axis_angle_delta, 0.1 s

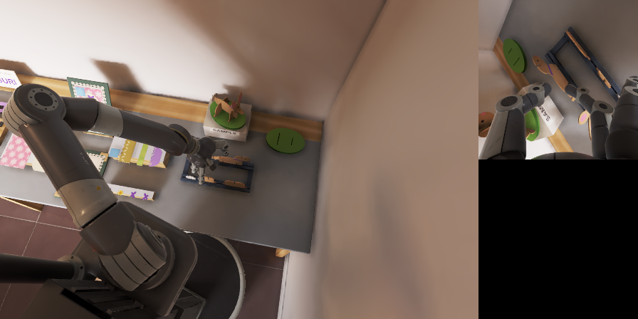R 495 43 149, 33 -34 -88, -80 39 -46, 25, tips 0 -25 176, 30 122 159, 0 23 178, -30 122 159. Base. Camera 114 -244 1308, 33 17 -93, 46 -89 0

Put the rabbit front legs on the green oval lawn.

position: -1.0 0.5 -0.5; rotation: -0.01 0.74 -0.67 3.7; gripper: 2.5; thumb: 0.0 0.0 0.0; index: 0.0 0.3 -0.3; middle: 0.0 0.1 0.0; ring: 0.0 0.3 -0.3
